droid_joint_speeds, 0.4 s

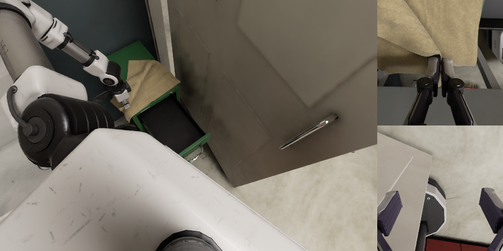R joints 113 0 94 0 -19 0, 563 -247 763, 0 0 -100, 0 -100 0, 96. L joints 114 74 114 -120 -32 34, 262 521 657, -6 2 -100, -30 -95 0, 3. Torso joints 634. Camera 101 37 1421, 30 23 -93, 60 -80 0

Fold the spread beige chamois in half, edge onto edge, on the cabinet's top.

[0.00, 0.00, 0.00, 0.00, 0.00, 0.00, 0.00, -0.09, -0.06, 0.08, -0.25, 0.05, 0.43, 0.93, 0.000]
